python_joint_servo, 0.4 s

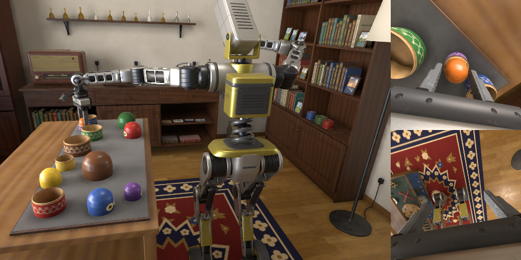R joints 114 38 -91 109 -68 97 -109, 383 -127 252, 0 0 -100, 0 -100 0, 110. L joints 84 41 96 50 -88 -86 29, 276 720 65, 0 0 -100, 87 50 0, 55. Torso joints 366. Camera -1054 415 519, 91 -19 -36, -19 -98 3
right.servo_j([1.986, 0.672, -1.590, 1.899, -1.184, 1.690, -1.894])
right.gripper.move(0.110)
left.servo_j([1.464, 0.714, 1.669, 0.867, -1.528, -1.496, 0.508])
left.gripper.move(0.055)
torso.move(0.366)

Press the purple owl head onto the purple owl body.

left.servo_j([1.571, 0.637, 1.581, 1.173, -1.575, -1.559, 0.285])
left.gripper.move(0.069)
